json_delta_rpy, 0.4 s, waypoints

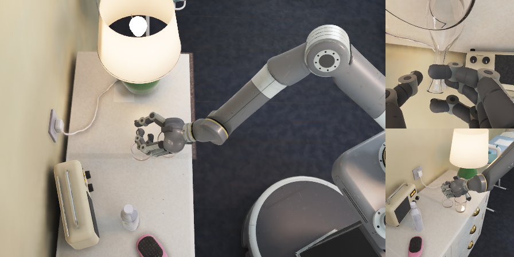R 534 620 150, 44 73 -52, -88 47 -8, 40, tips 0 -62 176, 30 -20 143, 0 1 170, -30 -20 143. Camera 33 813 1423, 33 -26 -91, -48 -87 8

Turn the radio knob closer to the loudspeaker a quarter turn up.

{"arm": {"position": {"x": -3.5, "y": -2.7, "z": 1.5}, "grip": 0.24, "thumb": {"thumb_x": 0.0, "thumb_y": 3.7, "thumb_z": -0.4}, "index": {"index_x": 0.0, "index_y": -0.1, "index_z": 0.7}, "middle": {"middle_x": 0.0, "middle_y": -0.4, "middle_z": 0.1}, "ring": {"ring_x": 0.0, "ring_y": -0.1, "ring_z": 0.7}}}
